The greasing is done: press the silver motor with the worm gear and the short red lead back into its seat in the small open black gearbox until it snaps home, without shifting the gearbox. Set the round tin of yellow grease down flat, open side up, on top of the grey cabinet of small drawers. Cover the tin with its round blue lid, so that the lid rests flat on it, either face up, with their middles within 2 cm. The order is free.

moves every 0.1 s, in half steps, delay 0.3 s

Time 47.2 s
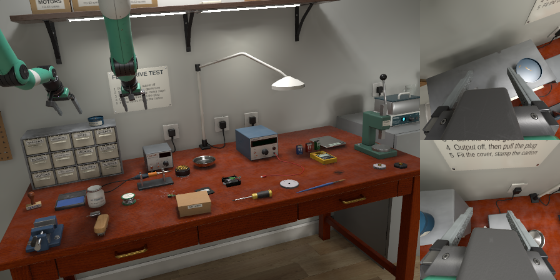C517 R410577653493580560599500511079e428517558 L339572636500578563600500500080e339516538

hold
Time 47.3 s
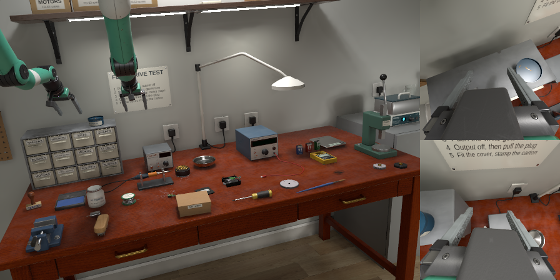C517 R410577653493580560599500511079e428517558 L339572636500578563600500500080e339516538

done
